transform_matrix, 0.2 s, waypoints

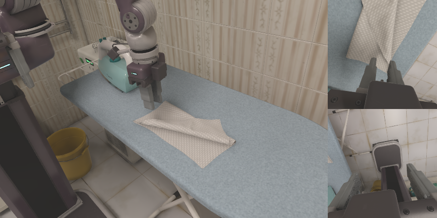R 346 26 1134, 0 0 -100, 0 -100 0, 94. L 367 332 956, 0 0 -100, 23 -97 0, 25. Camera 830 1 1336, -64 50 -59, 68 73 -11
right matrix: 1.000 0.000 0.002 0.346 0.000 -1.000 -0.001 0.026 0.002 0.001 -1.000 1.134; gripper: 0.094
left matrix: 0.972 0.233 0.001 0.367 0.233 -0.972 0.001 0.332 0.001 -0.001 -1.000 0.956; gripper: 0.025

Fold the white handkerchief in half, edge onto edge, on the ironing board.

right matrix: 1.000 0.000 0.001 0.347 0.000 -1.000 -0.001 0.026 0.001 0.001 -1.000 1.134
left matrix: 0.927 0.374 0.002 0.394 0.374 -0.927 0.000 0.356 0.002 0.000 -1.000 0.958
